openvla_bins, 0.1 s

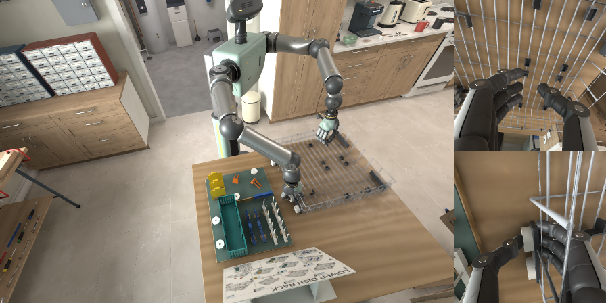R 340 238 1064, 25 61 75, 94 -34 -4, 15, tips 0 -16 144, 23 16 146, 0 17 146, -23 17 146. L 551 -60 1119, 16 79 59, 94 -30 15, 21, tips 0 20 145, 23 -19 146, 0 -18 146, -23 -18 147. Base. Camera 1014, -10 -66 -75

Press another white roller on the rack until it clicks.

128 128 128 128 128 128 0 128 115 138 128 135 132 128 136 131 128 136 132 128 128 128 128 128 128 43 128 128 128 128 128 128 128 128 128 128 128 128 128 128 128
